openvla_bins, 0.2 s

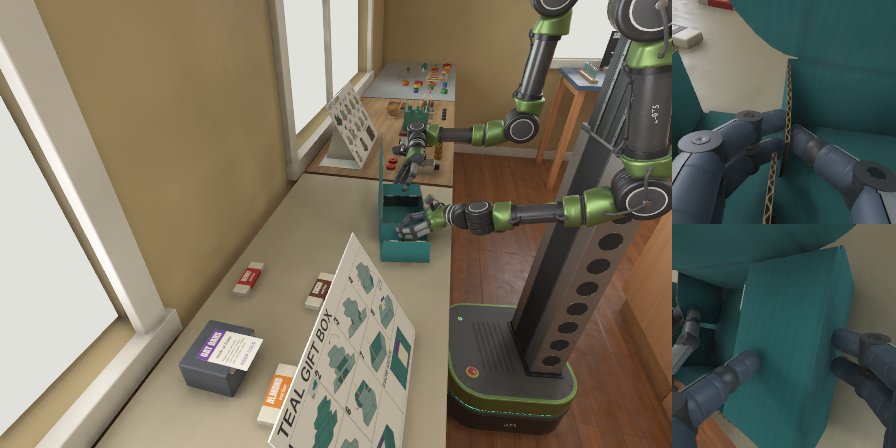R 230 -125 1270, -38 92 -7, -20 -1 98, 51, tips 0 -26 144, 12 41 146, -12 42 147. L 196 17 1117, -90 34 27, 3 -58 82, 0, tips 0 8 144, 12 -5 146, -12 -6 146. Base. Camera 1554, -3 -82 -57

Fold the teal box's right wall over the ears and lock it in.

124 130 130 146 132 138 88 128 130 129 128 127 128 128 127 128 128 128 128 128 128 128 0 128 128 128 128 128 128 128 128 128 128 128 128
